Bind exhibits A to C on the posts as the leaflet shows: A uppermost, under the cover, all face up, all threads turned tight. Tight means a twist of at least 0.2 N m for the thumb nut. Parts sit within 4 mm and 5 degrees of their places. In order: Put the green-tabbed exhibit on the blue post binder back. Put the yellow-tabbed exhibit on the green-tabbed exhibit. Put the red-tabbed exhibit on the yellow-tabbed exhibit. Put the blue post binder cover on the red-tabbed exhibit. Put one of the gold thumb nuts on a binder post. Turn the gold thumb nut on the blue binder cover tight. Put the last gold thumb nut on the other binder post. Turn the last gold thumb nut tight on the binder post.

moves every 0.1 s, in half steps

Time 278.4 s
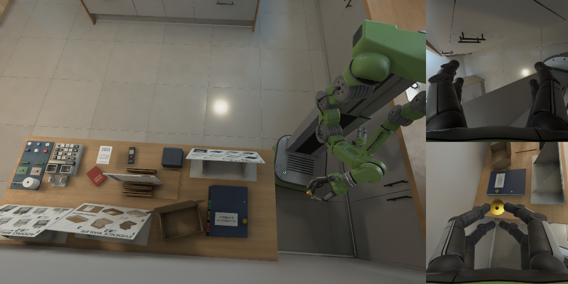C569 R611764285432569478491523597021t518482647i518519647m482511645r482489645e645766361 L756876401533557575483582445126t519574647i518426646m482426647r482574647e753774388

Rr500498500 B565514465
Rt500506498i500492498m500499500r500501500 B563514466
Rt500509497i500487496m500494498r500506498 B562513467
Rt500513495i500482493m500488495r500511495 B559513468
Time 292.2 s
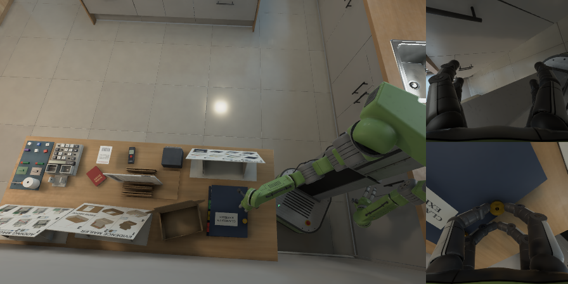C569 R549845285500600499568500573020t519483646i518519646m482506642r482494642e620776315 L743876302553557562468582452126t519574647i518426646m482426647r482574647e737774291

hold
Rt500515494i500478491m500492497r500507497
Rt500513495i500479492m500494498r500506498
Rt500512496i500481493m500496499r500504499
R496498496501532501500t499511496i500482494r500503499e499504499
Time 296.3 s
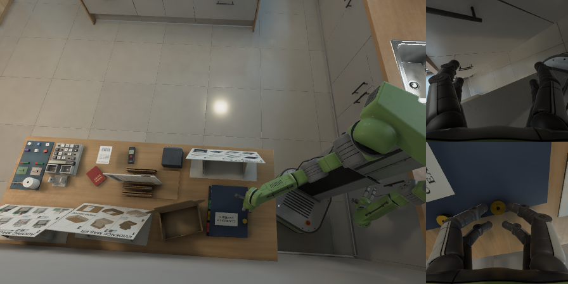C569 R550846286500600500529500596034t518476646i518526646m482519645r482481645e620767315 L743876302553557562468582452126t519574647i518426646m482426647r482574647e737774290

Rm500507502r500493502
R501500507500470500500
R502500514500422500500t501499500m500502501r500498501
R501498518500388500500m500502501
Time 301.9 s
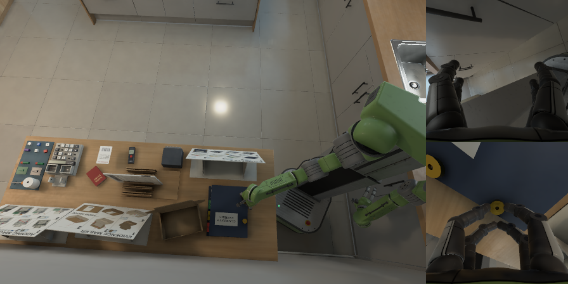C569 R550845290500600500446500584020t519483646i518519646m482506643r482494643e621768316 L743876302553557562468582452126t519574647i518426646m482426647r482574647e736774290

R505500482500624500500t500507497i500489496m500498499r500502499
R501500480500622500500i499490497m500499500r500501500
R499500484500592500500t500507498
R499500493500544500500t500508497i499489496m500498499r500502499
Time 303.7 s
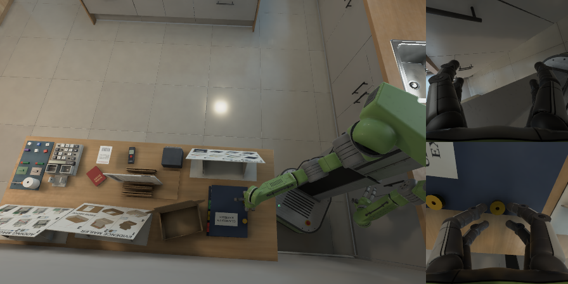C569 R550845289500600500482500598034t518475646i518525647m482524646r482476647e621768316 L743876302553557562468582452126t519574647i518426646m482426647r482574647e737774291

R495500518500376500500
R490498515500376500500
R484500512500378500500
R481500509500376500500
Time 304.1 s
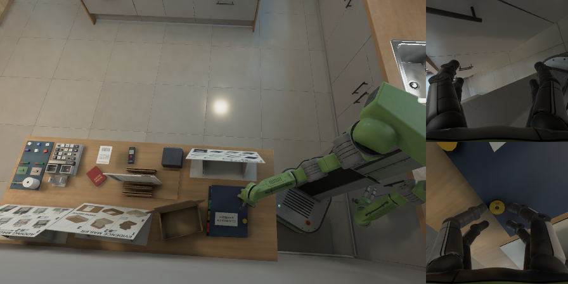C569 R549845292500600500418500557034t518475646i518525647m482524646r482476647e620769316 L743876302553557562468582452126t519574647i518426646m482426647r482574647e737774291

R481500504500376500500
R483500502500376500500
R483498497500376500500
R482498492501376501500
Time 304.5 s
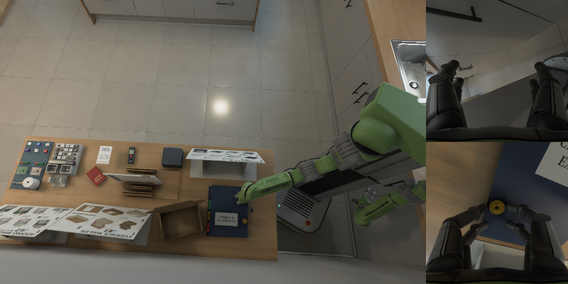C569 R544845292500600500408500461034t518475646i518525647m482524646r482476647e617771315 L743876302553557562468582452126t519574647i518426646m482426647r482574647e737774291

R486500488501376501500
R489500486500376500500e487514495 Le499500499
R492498483500376500500
R495498483500378500500
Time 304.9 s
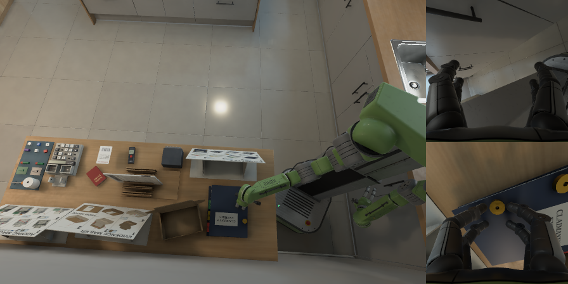C569 R542846290500600500463500407034t518475646i518525647m482524646r482476647e614773314 L743876302553557562468582452126t519574647i518426646m482426647r482574647e737774290

R499498482500378500500
R503500480500376500500
R509500483500376500500
R513500485500376500500
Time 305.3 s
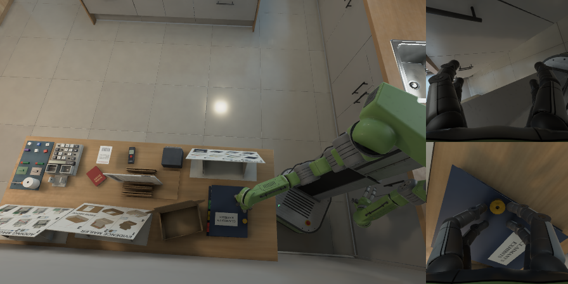C569 R542845286500600500549500413034t518475646i518525647m482524646r482476647e614774313 L743876302553557562468582452126t519574647i518426646m482426647r482574647e737774290

R516500488500376500500
R517500492500378500500
R519500496500378500500
R520500498500376500500i500499500r500501500
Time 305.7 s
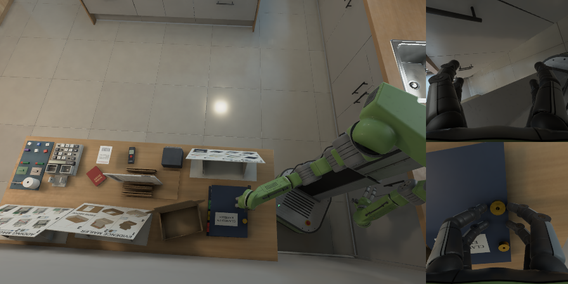C569 R545846284500600500600500495034t518475646i518525647m482524646r482476647e616776313 L743876302553557562468582452126t519574647i518426646m482426647r482574647e737774290

R520500503500376500500t500505500i500495500m500496500r500506500
R518500508500376500500
R513502507500408500500i500495500r500506500
R507502504500456500500t500505501i500499500m500496501r500504500
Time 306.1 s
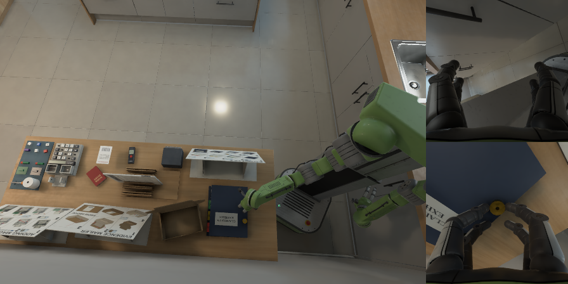C569 R549846285500600500572500570026t518480646i518522647m482521646r482481647e620777315 L743876302553557562468582452126t519574647i518426646m482426647r482574647e737774290

Rm500496501
Rt500500499m500496501
R500500500t500506497i500489497m500492497r500509497
Rt500512495i500481493m500486493r500517493
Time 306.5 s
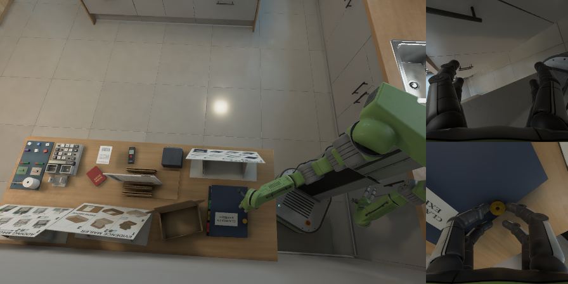C569 R549846285500600500568500573024t518481646i518521647m482516647r482485646e620777315 L743876302553557562468582452126t519574647i518426646m482426647r482574647e737774290

Rt500516494i500476490m500481491r500521490
Rt500513495i500480492m500490495r500511495
R499498499500512500500t500506498i500489497m500503501r500498501
R493498496500554500500i500490497r500497502
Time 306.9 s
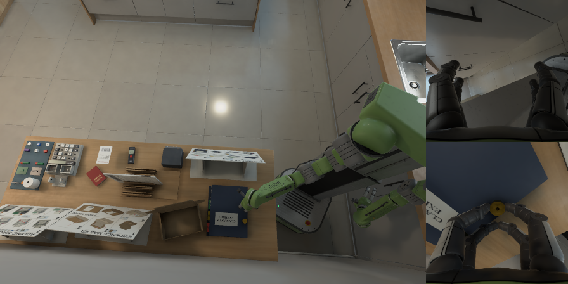C569 R549846285500600500571500571021t518482646i518520646m482508642r482495642e619777315 L743876302553557562468582452126t519574647i518426646m482426647r482574647e737774290

R487498493500598500500m500503501
R483498494500620500500r500499500
R482498498500624500500t500508497i500487496m500498500r500502499
R482498501500624500500t500510497i500485495m500496499r500504498
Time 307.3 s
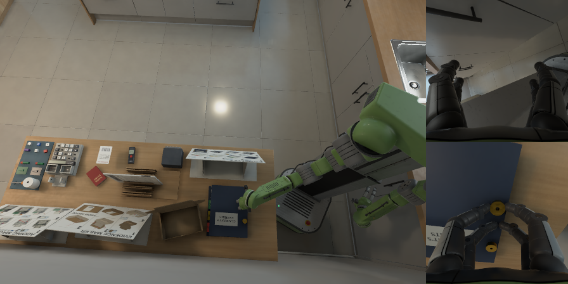C569 R546846284500600500600500500022t518482647i518520647m482510643r482494643e616775313 L743876302553557562468582452126t519574647i518426646m482426647r482574647e737774290

R483498505500624500500t500511495i500482493m500494497r500506497
R484498509500624500500t500512495i500481493m500493497r500507497
R487498512500624500500i500480492
R490498515500624500500r500506497e496500501 Le499500499
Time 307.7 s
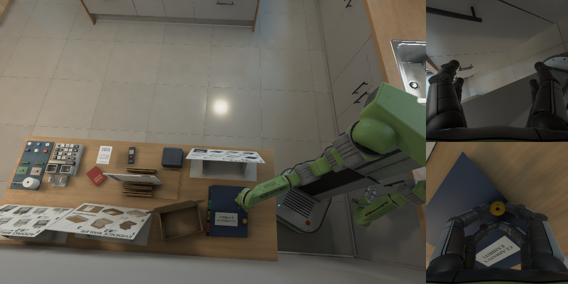C569 R543846285500600500571499429021t518483646i518520647m482508642r482496642e614773313 L743876302553557562468582452126t519574647i518426646m482426647r482574647e737774290

R494498517501624501500t500512495
R498498518501622501500
R501498518500624500500
R507500519500624500500
